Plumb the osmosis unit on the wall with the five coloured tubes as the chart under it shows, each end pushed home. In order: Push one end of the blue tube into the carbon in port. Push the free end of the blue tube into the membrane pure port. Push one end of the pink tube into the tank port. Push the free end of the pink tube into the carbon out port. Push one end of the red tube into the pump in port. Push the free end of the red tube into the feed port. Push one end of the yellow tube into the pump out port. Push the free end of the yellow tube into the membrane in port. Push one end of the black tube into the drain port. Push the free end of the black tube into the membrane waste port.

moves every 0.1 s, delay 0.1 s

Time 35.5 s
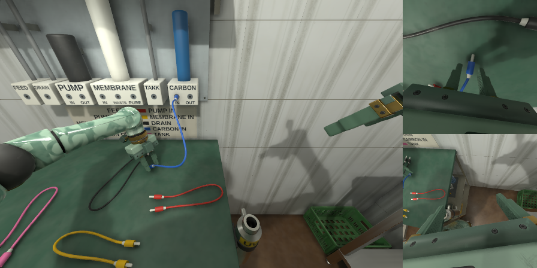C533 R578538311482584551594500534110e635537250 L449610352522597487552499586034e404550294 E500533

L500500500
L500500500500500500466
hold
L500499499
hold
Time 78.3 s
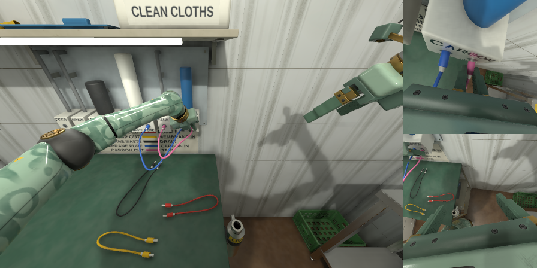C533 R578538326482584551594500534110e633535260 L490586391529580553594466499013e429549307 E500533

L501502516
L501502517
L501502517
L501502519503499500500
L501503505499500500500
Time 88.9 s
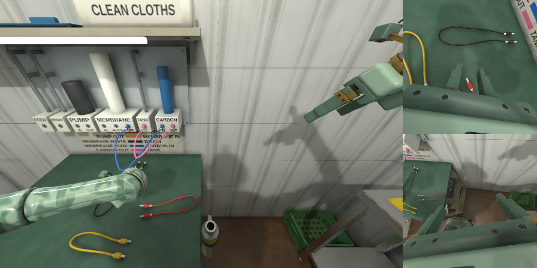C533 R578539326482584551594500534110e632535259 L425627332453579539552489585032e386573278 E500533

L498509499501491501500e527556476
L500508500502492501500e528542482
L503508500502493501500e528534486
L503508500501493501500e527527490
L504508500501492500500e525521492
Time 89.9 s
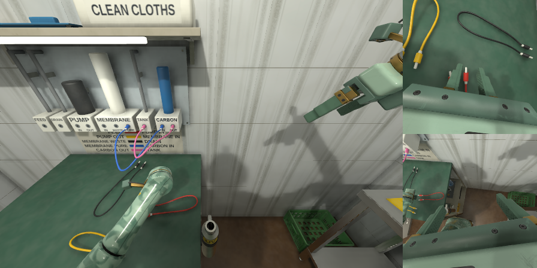C533 R578539326482584551594500534110e632535259 L436638332440578516510487599032e431616262 E500533

L508499500
hold
L500499500
hold
L500506501500499502500
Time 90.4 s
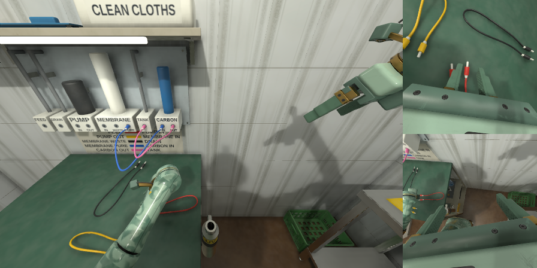C533 R578539326482584551594500534110e632535259 L440638331439578514504486599032e442617262 E500533

L500518502500498506500
L500526503500497508500
L500529504500498507500e503497504
L500527504500499504500e504498502
L499522503e502500501
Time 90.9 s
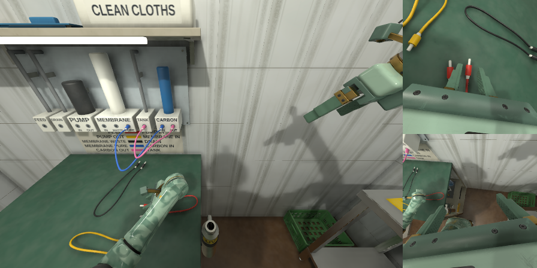C533 R578539326482584551594500534110e632535259 L440650333430570511502487599032e442616264 E500533

L499513501e501501500
L499505500
L500501500
hold
hold
L500500500500500500468
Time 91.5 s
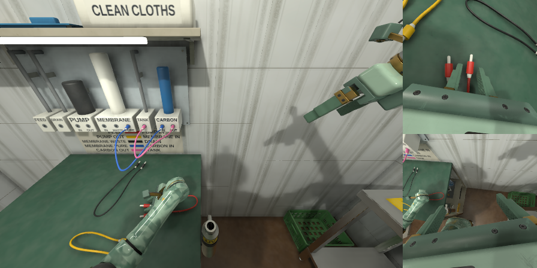C533 R578539326482584551594500534110e632535259 L439654334429570511502487599032e443616265 E500533

hold
L499500500
hold
hold
hold
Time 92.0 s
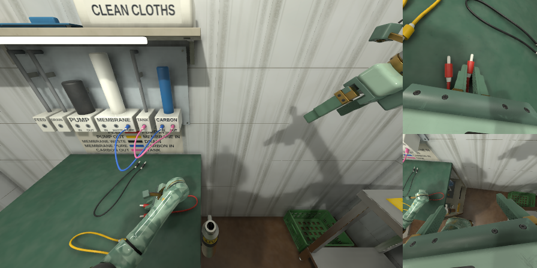C533 R578539326482584551594500534110e632535259 L439655334429570511502487599013e443616264 E500533

L503488499
L505475499500502499500e513503493
L502466499499510499500e507505488
L498462499498518499500e492506488
L494465500497523498500e477505490
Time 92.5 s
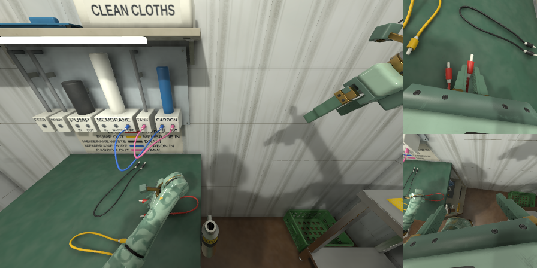C533 R578539326482584551594500534110e632535259 L441643334432572518512488598013e445617261 E500533

L491471501496525497500e468503493
L490472501496527497500e464500494
L490471500496527498500e464497496
L490469499496527498500
L490468499496527498500
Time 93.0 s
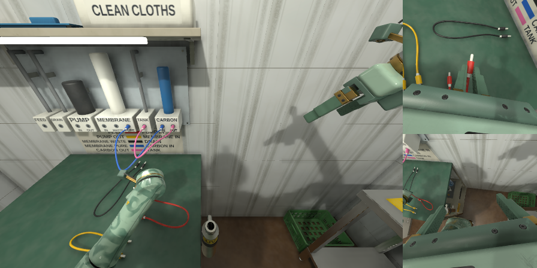C533 R578539326482584551594500534110e632535259 L436626334452577542558492581013e428618257 E500533

L490467499495526499500e476493502
L490465498495526499500e483493506
L493467498496522500500e496496508
L497471497497518500500e501496511
L501471498497517500500e468478517
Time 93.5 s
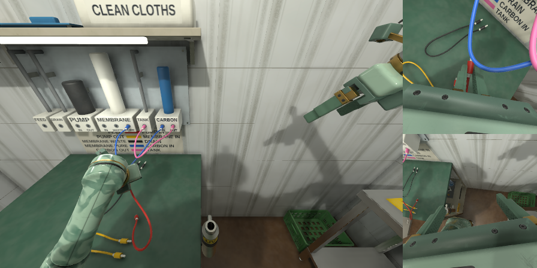C533 R578539326482584551594500534110e632535259 L432608333477582553589496546013e418615259 E500533

L502464497497519501500e433452525
L501457493495522501500e427435525
L501455490494521500500e440431519
L502456491496517500500e457436513
L503465493497513500500e473451507
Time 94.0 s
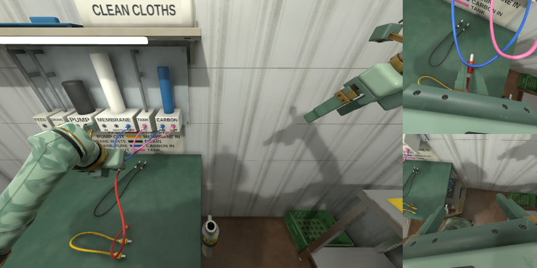C533 R578539326482584551594500534110e633535259 L432586330495585553599500510013e390589270 E500533

L502475495497509500500e484465504
L500486498e492482502
L499495499500501500500e497494500
hold
L500499500500500500500
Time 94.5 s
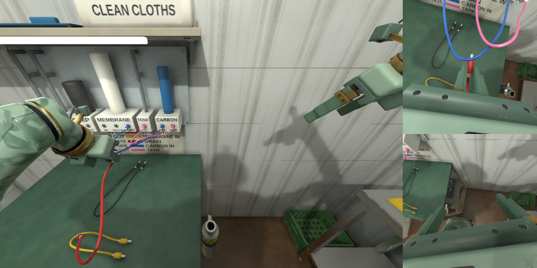C533 R578539326482584551594500534110e632535259 L433576328500586551600500499013e382573273 E500533

hold
hold
B500501500
B500505500
B500513500
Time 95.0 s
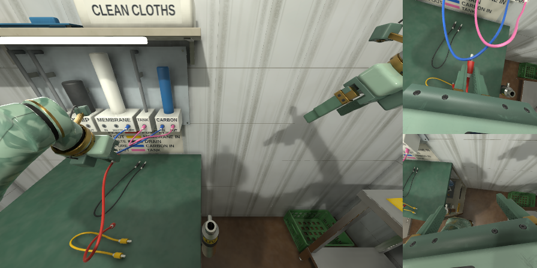C533 R578539326482584551594500534110e632535259 L433576328500586551600500499013e381573273 E500533

B500521500
B500528500
B500535500
B500541500
B500545500
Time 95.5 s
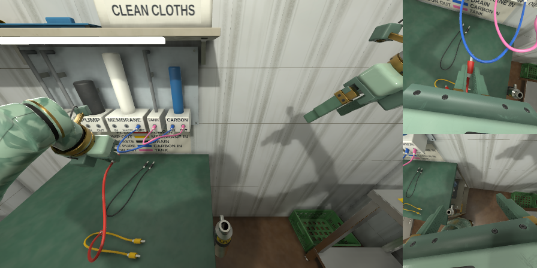C533 R578539326482584551594500534110e634535259 L432576328500586551600500499013e383573273 E500533

B501550500
B501552500
B500554501
B500555501
B500555500
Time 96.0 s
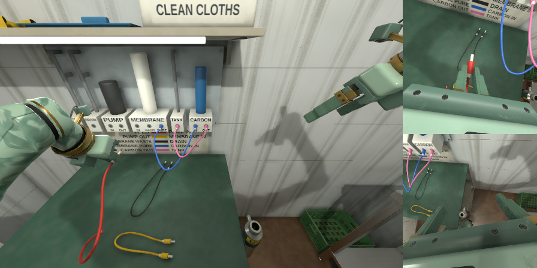C533 R578539326482584551594500534110e635535259 L433576328500586551600500499013e385573273 E500533

B500553500
B500550500
B500545500
B500540500
B501534500
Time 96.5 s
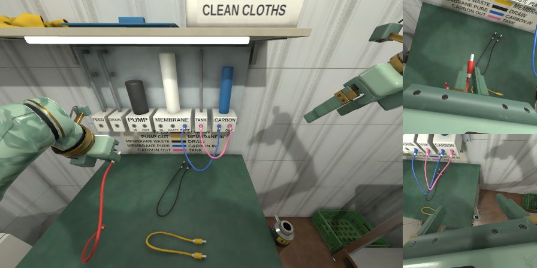C533 R578539326482584551594500534110e635535259 L433576328501586551600500499013e384573273 E500533

B501528500
B500520500
B500512500
B500505500
hold
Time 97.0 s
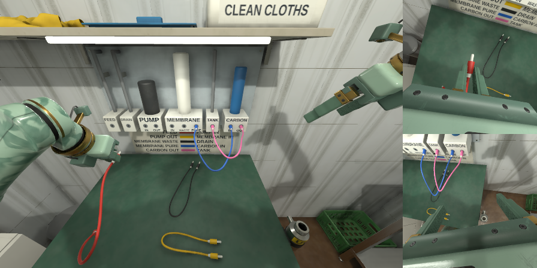C533 R578539326482584551594500534110e633535259 L433576328501586551600500499013e382573273 E500533

hold
hold
hold
hold
hold
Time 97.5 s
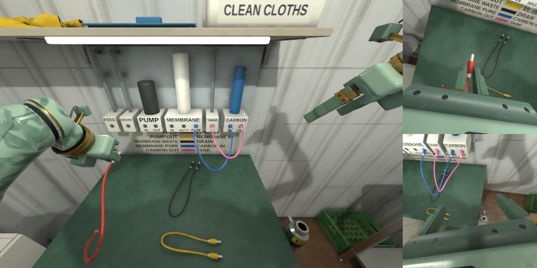C533 R578539326482584551594500534110e633535259 L433576328501586551600500499013e382573273 E500533

hold
hold
hold
hold
hold
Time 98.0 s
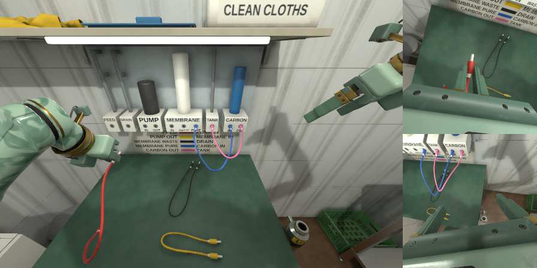C533 R578539326482584551594500534110e632535259 L433576328500586551600500499013e382573273 E500533

hold
L500501512e503500504
L500502525e507499509
L501504537e514503515
L502505546e524511521
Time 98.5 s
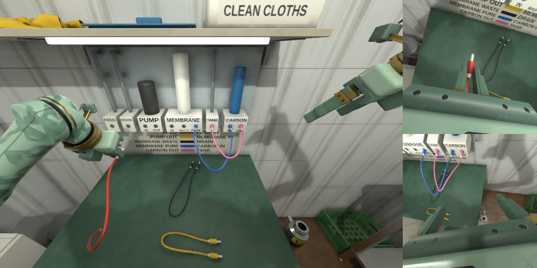C533 R578539326482584551594500534110e632535259 L433577336500586551600500499013e383572275 E500533

L501505550e532516524
L501505552
L501506550
L501506547
L500507543
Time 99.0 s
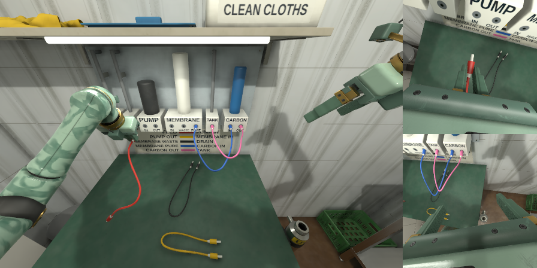C533 R578539326482584551594500534110e632535259 L433580363501587550600500499013e399578287 E500533

L500507538
L500506531
L500504522
L500502511
L501499503
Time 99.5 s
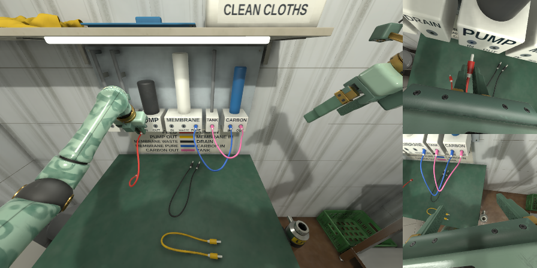C533 R578539326482584551594500534110e632535259 L433584380501586550600500499013e411576295 E500533

hold
hold
hold
hold
hold
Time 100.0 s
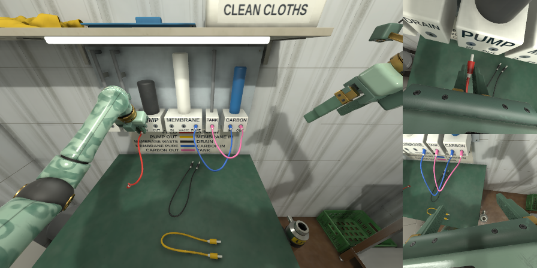C533 R578539326482584551594500534110e632535259 L433584381501586551600500499013e411575295 E500533

hold
hold
L498499501
L497498503
L497498504
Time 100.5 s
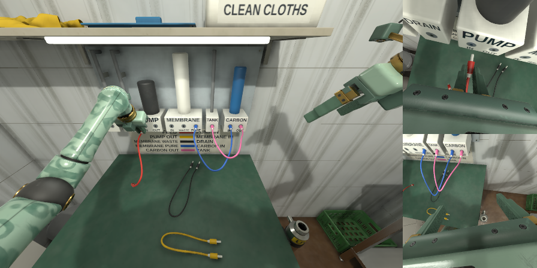C533 R578539326482584551594500534110e632535259 L433584381501586551600500499013e411575295 E500533

L497498504
L497497504
L498498504
L499500504
L499502504
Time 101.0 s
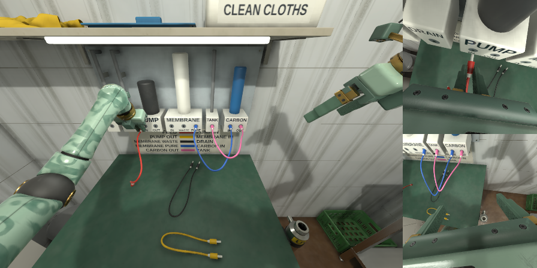C533 R578539326482584551594500534110e632535259 L431583384501586551600500499013e412573296 E500533

L499502504
L500502504
L500502504
L499501505
L499501505
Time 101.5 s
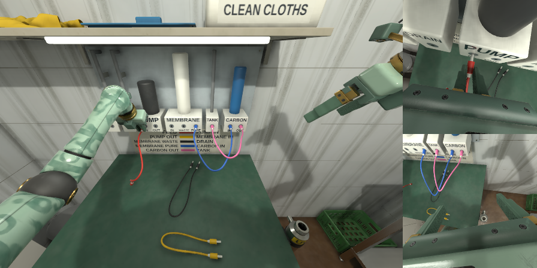C533 R578539326482584551594500534110e632535259 L431585386501586551600500499013e413572297 E500533

L499502504
L500499499
L499499499
hold
hold
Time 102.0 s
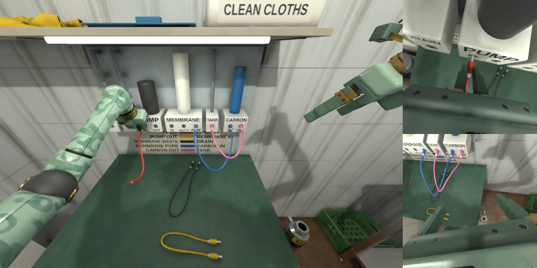C533 R578539326482584551594500534110e632535259 L431585387501586551600500499013e414572297 E500533

hold
hold
hold
hold
L499499500
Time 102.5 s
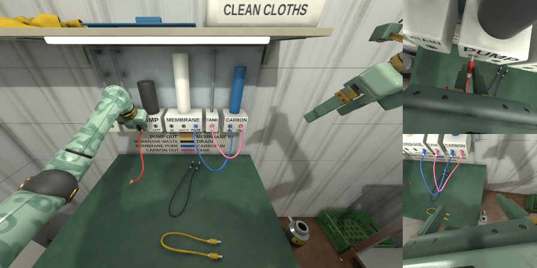C533 R578539326482584551594500534110e632535259 L431585387501586551600500499013e414572297 E500533

L499499502
L499500505
L499500507
L499500508
L499501510502499500500
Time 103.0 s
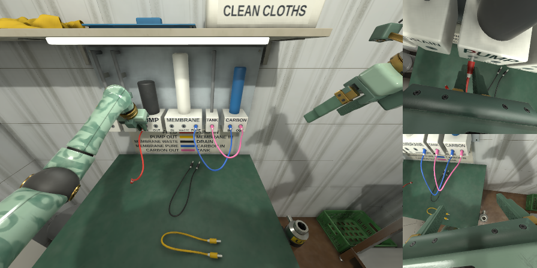C533 R578539326482584551594500534110e632535260 L431585389501587550600500498013e415571299 E500533

L499501510
L499501513503499500500
L499502514
L499503514
L499503515503500500500
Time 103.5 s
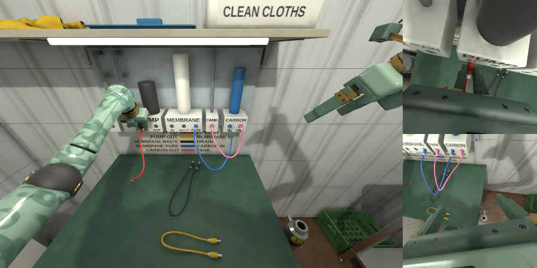C533 R578538326482584551594500534110e632535260 L431585391501587550600500499014e416569301 E500533

L499503516
L499503516
L499503517504499500500
L499504517
L499504517
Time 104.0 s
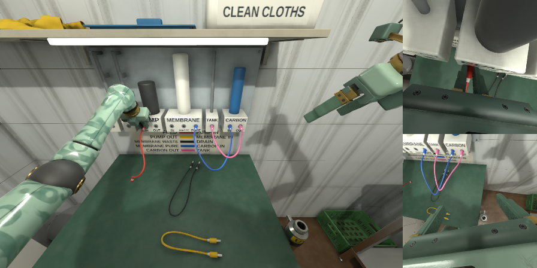C533 R578538326482584551594500534110e632535261 L431585394501586550600500499014e418567302 E500533

L499503504501500500500
hold
hold
L500503505
hold
